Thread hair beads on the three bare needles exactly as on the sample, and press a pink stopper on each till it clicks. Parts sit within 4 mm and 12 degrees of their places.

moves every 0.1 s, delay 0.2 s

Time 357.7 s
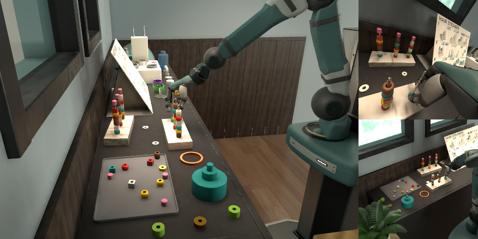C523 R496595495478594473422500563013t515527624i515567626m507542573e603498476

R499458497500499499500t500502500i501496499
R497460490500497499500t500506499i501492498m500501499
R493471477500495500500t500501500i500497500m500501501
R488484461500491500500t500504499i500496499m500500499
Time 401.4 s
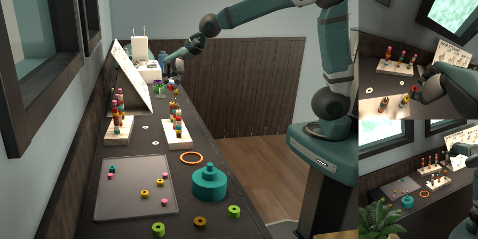C523 R495572495490598481412500548004t515533624i516559626m507545563e610496474

hold
R501503501
R502506501
R502509501
R501510501
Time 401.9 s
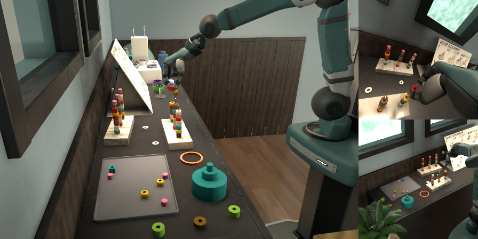C523 R495573495490598482413500548004t515533624i516559626m507545563e610496474

R500510500502498499500
R499509499504494498500
R499507499506491497500
R499504499508488497500
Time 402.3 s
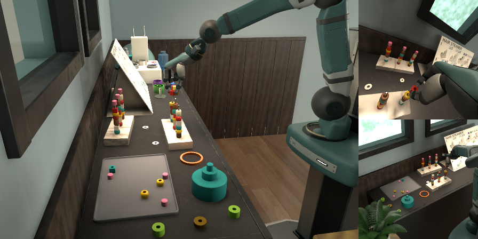C523 R495577495491598483411500546004t515533624i516559626m507545563e609496474

R499504498510486497500
R499504498510485497500
R499504498510486497500
R500503498509486498500
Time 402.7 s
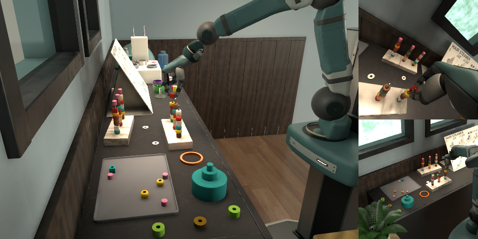C523 R495579495498600495404500529004t516533624i516559625m507545563e606497475

R500503498510486499500
R500504499510486499500
R500505499510486499500
R501505498510486500500
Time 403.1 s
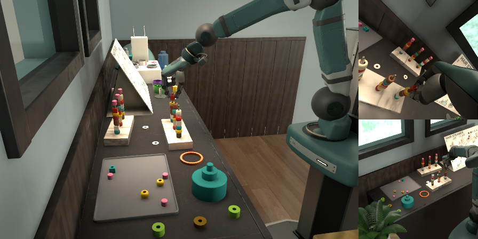C523 R495581495500599510400499507004t516533624i516559625m507545563e605497475

R501504498509487501500
R500504498508489501500t501508498i500492498
R500503499505493501500t500503499i500497499
Rt500499500i500501500
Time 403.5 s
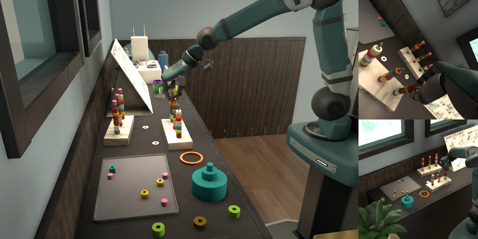C523 R495583495497597525401500487004t516533624i516559625m507545563e605497474

R500500500500500500500t500497500i501503500
Rt500497500i500503500
hold
Ri500502500m500499503
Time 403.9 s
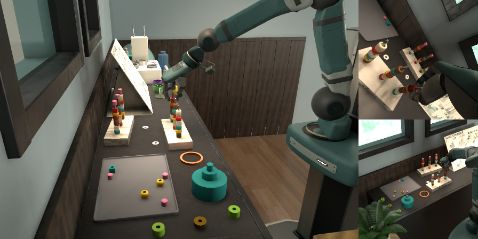C523 R495584495495596527401500483008t516531624i516562626m507545563e605497474

Rt499500500i499501500m500500504
Rm500499508
hold
Rm500501504
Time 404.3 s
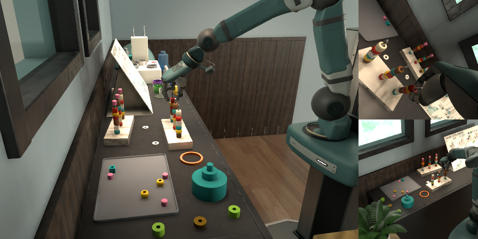C523 R495584495495596527401500483010t516529624i516564626m507544566e605497474

Rm500500502
Rm499500502
R500497500
R500486500m500500502
R500476498
